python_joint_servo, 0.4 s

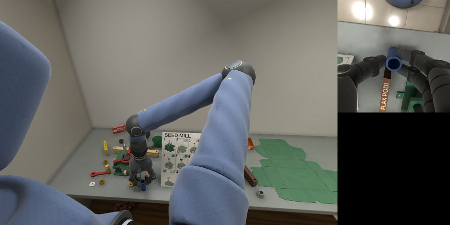R joints 107 18 -117 131 -62 -1 99, 502 -3 63, -1 2 -100, -17 99 2, 17, tips 0 -23 176, 15 16 178, -15 15 178. Torso joints 684. Base. Camera 10 -239 798, 84 16 -51, 19 -98 -1
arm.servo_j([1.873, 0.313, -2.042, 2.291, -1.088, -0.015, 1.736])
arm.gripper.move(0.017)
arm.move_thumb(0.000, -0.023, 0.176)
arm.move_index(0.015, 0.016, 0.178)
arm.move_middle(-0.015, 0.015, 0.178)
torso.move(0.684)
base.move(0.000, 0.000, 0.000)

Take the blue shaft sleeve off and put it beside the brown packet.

arm.servo_j([1.872, 0.312, -2.042, 2.291, -1.087, -0.017, 1.736])
arm.gripper.move(0.033)
arm.move_thumb(0.000, -0.033, 0.176)
arm.move_index(0.015, 0.030, 0.178)
arm.move_middle(-0.015, 0.029, 0.178)
